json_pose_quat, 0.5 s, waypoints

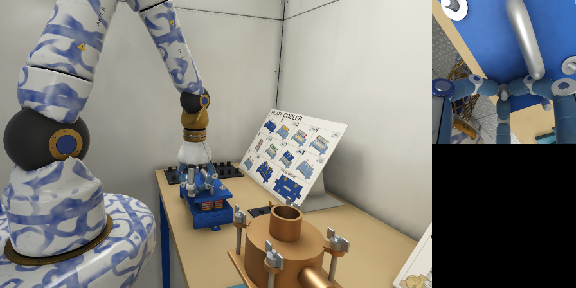R 372 79 933, 0 0 -100, 33 -95 0, 16, tips 0 -16 132, 14 7 133, -14 7 132. Base. Camera 53 -462 1232, 56 79 -25, 82 -57 2
{"arm": {"position": [0.372, 0.079, 0.933], "rotation": [0.001, -0.986, -0.166, -0.001], "gripper": 0.016, "thumb": [0.000, -0.016, 0.132], "index": [0.014, 0.007, 0.133], "middle": [-0.014, 0.007, 0.132]}, "base": [0.000, 0.000, 0.000]}

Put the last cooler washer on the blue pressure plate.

{"arm": {"gripper": 0.023, "thumb": [0.000, -0.021, 0.132], "index": [0.019, 0.009, 0.133], "middle": [-0.018, 0.010, 0.132]}}
